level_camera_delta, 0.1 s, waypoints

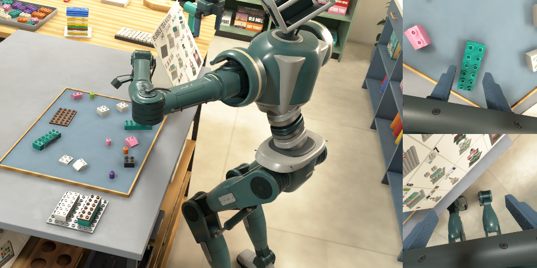R 119 730 1771, 0 100 0, 67 0 74, 110. L -98 918 1409, 0 100 -1, -21 1 98, 45. Base. Camera 979, 7 57 82, 99 -13 0

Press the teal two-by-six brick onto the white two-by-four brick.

R500500500 L500500502500500500500 B500500500
